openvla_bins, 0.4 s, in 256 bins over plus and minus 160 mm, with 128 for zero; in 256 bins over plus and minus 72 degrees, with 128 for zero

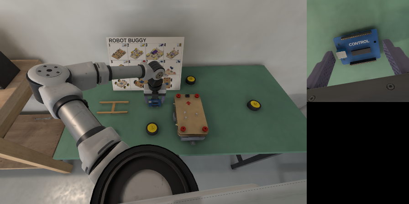R 7 -6 748, -1 58 81, 100 -1 2, 79. Base. Head -7 54. Camera 634, 0 -58 -81

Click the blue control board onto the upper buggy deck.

129 131 132 128 128 128 182 128 128 128 128 128
